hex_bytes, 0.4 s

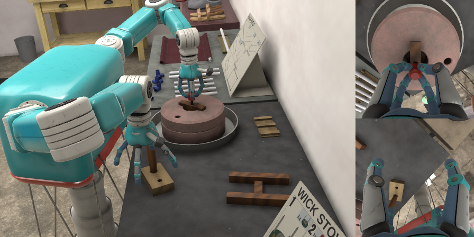R -133 599 881, -1 100 0, -99 -1 16, 126, tips 0 -79 120, 78 0 120, 0 79 120, -78 0 120. L 2 633 1363, 0 100 0, 11 -1 -99, 19, tips 0 17 122, 16 0 122, 0 -16 122, -17 0 122. Base. Camera 785, -4 47 88, 100 8 0

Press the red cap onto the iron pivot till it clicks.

8008008008008008000008008008008008008008008008008008008007FA8098A0800800800F72800800800800800800800800800800800800800800800
